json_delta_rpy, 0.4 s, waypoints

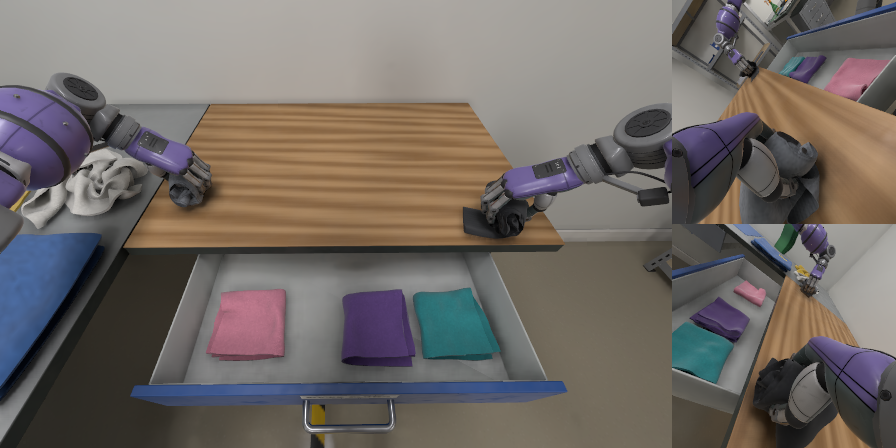R 536 -334 834, 7 2 -100, 20 98 3, 29, tips 16 23 124, 21 68 126, 4 68 125, -13 63 122. L 627 319 834, 24 -4 -97, 17 99 0, 27, tips 16 -26 124, 21 -68 125, 4 -68 125, -13 -64 122. Base. Head 0 50. Camera 184 0 1234, 64 0 -77, 0 -100 0

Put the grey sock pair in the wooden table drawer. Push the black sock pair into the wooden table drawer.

{"right": {"position": {"x": -0.5, "y": 4.0, "z": 35.8}, "grip": 0.30, "thumb": {"thumb_x": 0.0, "thumb_y": 0.6, "thumb_z": -0.1}, "index": {"index_x": 0.0, "index_y": -0.4, "index_z": -0.1}, "middle": {"middle_x": 0.0, "middle_y": -0.2, "middle_z": -0.1}, "ring": {"ring_x": 0.1, "ring_y": -0.3, "ring_z": -0.5}}, "left": {"position": {"x": -6.2, "y": -2.0, "z": 35.3}, "rotation": {"roll": 0.0, "pitch": 0.0, "yaw": 1.0}, "grip": 0.27, "thumb": {"thumb_x": -0.1, "thumb_y": -0.3, "thumb_z": -0.1}, "index": {"index_x": 0.0, "index_y": 0.1, "index_z": 0.0}, "middle": {"middle_x": 0.0, "middle_y": 0.2, "middle_z": 0.0}, "ring": {"ring_x": 0.1, "ring_y": 0.3, "ring_z": -0.2}}, "base": {"forward": -0.2, "left": 0.0, "turn_left": 0.0}, "head": {"pan": -0.1, "tilt": -0.2}}
